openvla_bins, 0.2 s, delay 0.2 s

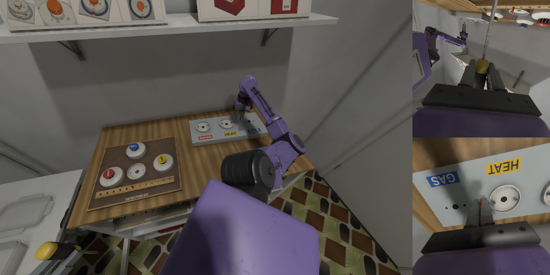R 195 -114 811, -1 66 75, -98 13 -13, 7. L -344 289 349, 46 -63 62, -89 -34 30, 29. Base. Head -62 49. Camera 646, 0 -66 -76

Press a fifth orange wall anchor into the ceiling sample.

131 133 137 128 128 128 0 128 128 128 128 128 128 0 128 128 128 128 128
